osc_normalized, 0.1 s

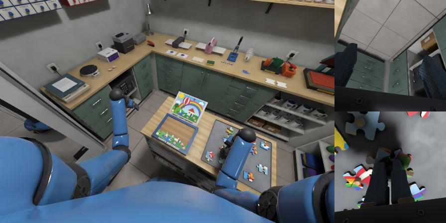R 375 -370 75, -1 -1 -100, 64 77 -1, 10. L 590 324 168, 35 -1 -94, 3 100 0, 94. Base. Camera 103 7 822, 59 6 -81, 9 -100 0

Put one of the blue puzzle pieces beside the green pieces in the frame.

[0.054, 0.173, -0.002, 0.001, -0.005, 0.231, 0.99, 0.000, 0.000, 0.000, 0.000, 0.000, 0.000, -1.00, 0.000, 0.000, 0.000]
